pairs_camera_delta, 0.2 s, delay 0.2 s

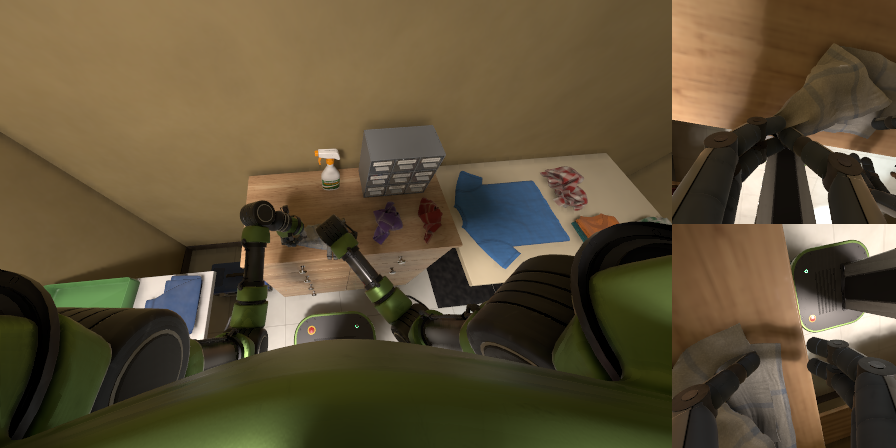R -11 97 883, -1 60 80, -4 80 -60, 46, tips 0 -33 146, 12 30 146, -12 30 146. L -151 64 835, 0 46 89, 98 -18 9, 0, tips 0 4 145, 12 -7 146, -12 -6 147. Base. Camera 1015, 0 -46 -89

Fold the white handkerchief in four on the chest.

R: position x=+38 y=+30 z=-13 rotation rx=-0.5 ry=-1.2 rz=-2.8 grip=-1 thumb thumb_x=+0 thumb_y=+1 thumb_z=+0 index index_x=+0 index_y=+0 index_z=-1 middle middle_x=+0 middle_y=+0 middle_z=+0 | L: position x=+27 y=+22 z=-7 rotation rx=-0.1 ry=-1.3 rz=-2.4 thumb thumb_x=+0 thumb_y=-21 thumb_z=-12 index index_x=+0 index_y=+15 index_z=-7 middle middle_x=+0 middle_y=+17 middle_z=-9 | base forward=+0 left=+0 turn_left=+0.0
